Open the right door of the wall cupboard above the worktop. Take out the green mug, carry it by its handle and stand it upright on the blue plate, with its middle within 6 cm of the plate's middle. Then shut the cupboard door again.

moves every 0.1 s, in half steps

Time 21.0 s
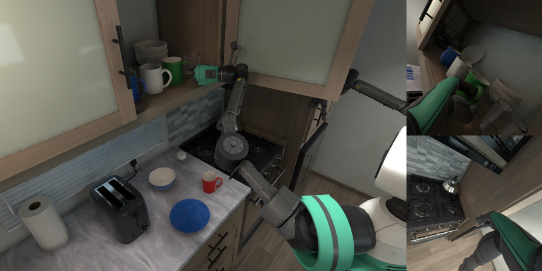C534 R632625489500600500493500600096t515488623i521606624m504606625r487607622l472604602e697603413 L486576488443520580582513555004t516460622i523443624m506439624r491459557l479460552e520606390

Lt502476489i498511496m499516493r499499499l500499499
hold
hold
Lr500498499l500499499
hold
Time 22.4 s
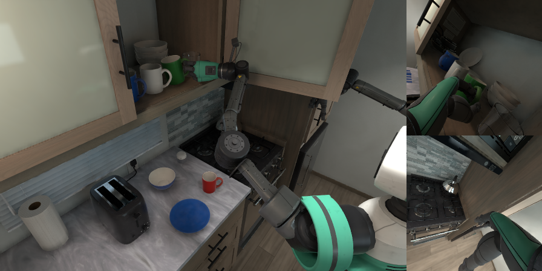C534 R632625489500600500492500600096t515488623i521606624m504606625r487607622l472604602e697603413 L487571488443520580582516554003t519460622i522441624m507442624r490457556l478458551e521604389

L510458490495500507500i499514494m499512494
L510460490495500507500
L507474494t497475488m499508497
hold
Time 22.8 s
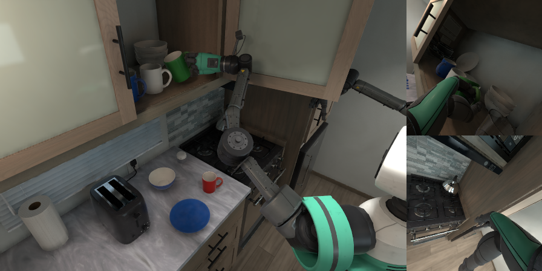C534 R632625489500600500493500600096t515488623i521606624m504606625r487607622l472604602e697603413 L488564486443520579582521554003t521461622i522441624m506445623r490457556l478458551e523601389

L500496500500500502500
Lt495475487m499507496
L502496498500502502500
L506492490499510504500
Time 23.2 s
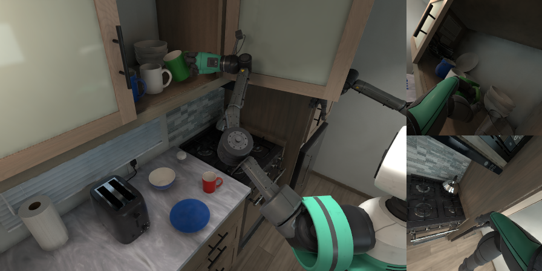C534 R632625489500600500493500600096t515488623i521606624m504606625r487607622l472604602e697603413 L488564486443520580582521553003t521460622i522441624m505445623r490457556l478458551e523601389

L512486481499518504500
L514480472497526505500
L518478468497532507500t494475487
L521478465498536509500e450512439
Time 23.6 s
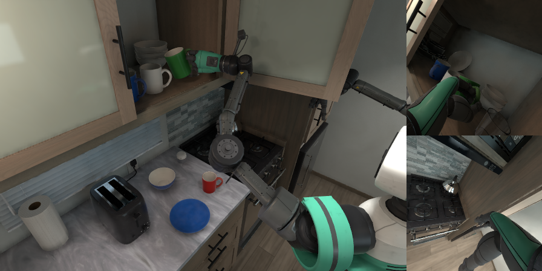C534 R632625489500600500493500600096t515488623i521606624m504606625r487607622l472604602e697603413 L492560482457519588589524538003t520460622i522441624m505444623r490457556l478458551e514603381

L526480460500538508500
L533488456500540508500
L538496451500540510500t494476487
L541502446502538510500
